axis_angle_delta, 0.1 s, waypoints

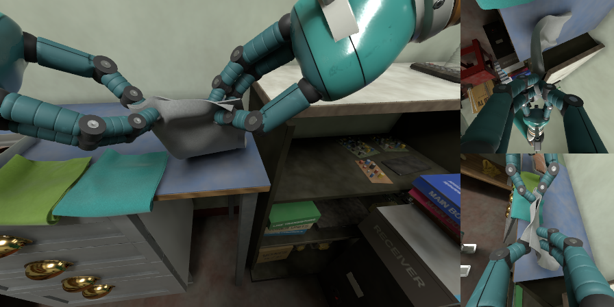R 372 -21 971, 33 72 -61, 87 1 49, 0, tips 0 -9 147, 12 7 148, -12 9 148. L 369 74 970, 32 -77 -55, 86 0 50, 0, tips 0 6 146, 12 -5 148, -12 -4 147. Base. Head -6 40. Camera 193 -8 1053, 76 -8 -64, -10 -100 0

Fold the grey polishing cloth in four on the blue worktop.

right position: 3.1 0.2 3.6; rotation: -0.14 0.98 -0.12 4.2; gripper: 0.0; thumb: 0.0 2.6 -1.4; index: 0.0 -2.1 -1.0; middle: 0.0 -2.0 -0.9
left position: 3.2 0.3 3.6; rotation: -0.15 0.99 0.00 4.1; thumb: 0.0 -2.4 -1.4; index: 0.0 1.9 -1.0; middle: 0.0 1.9 -1.0
base: 0.0 0.0 0.0
head: 0.0 -0.2
